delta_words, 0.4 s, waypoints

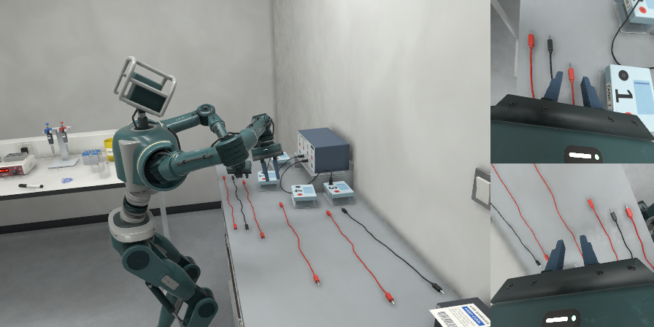R 65 566 1381, 14 93 -34, -97 20 15, 30. L -60 710 1779, 9 71 70, 99 0 -13, 36. Base. Camera 765, -2 34 94, 100 6 0

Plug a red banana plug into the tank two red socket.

R left 53 down 68 near 49 tipnear 19 ccw 9 tipleft 8 L down 5 away 1 tipaway 0 B500500500
